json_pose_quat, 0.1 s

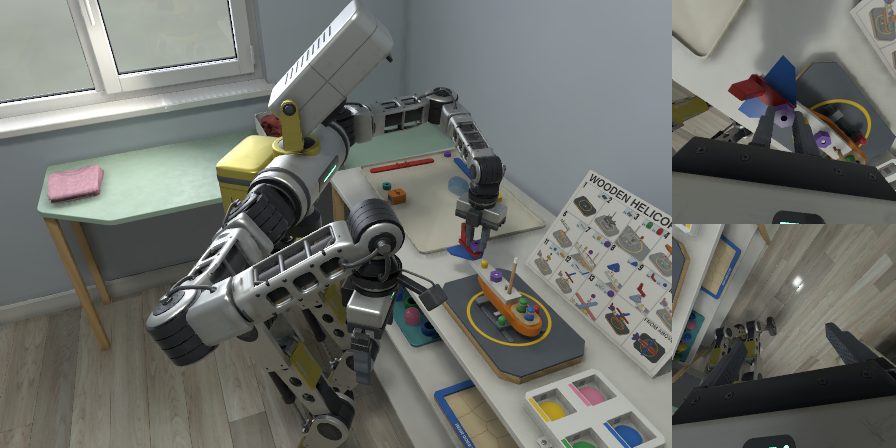R 331 -399 340, 0 0 -100, 0 -100 0, 110. L 427 178 135, 0 0 -100, 93 -36 0, 25. Base. Camera 476 -904 917, -30 77 -57, 94 34 -4
{"right": {"position": [0.331, -0.399, 0.340], "rotation": [0.000, -1.000, 0.000, 0.000], "gripper": 0.110}, "left": {"position": [0.427, 0.178, 0.135], "rotation": [0.001, 0.825, 0.565, -0.001], "gripper": 0.025}, "base": [0.000, 0.000, 0.000]}

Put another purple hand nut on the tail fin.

{"left": {"position": [0.425, 0.179, 0.134], "gripper": 0.000}}
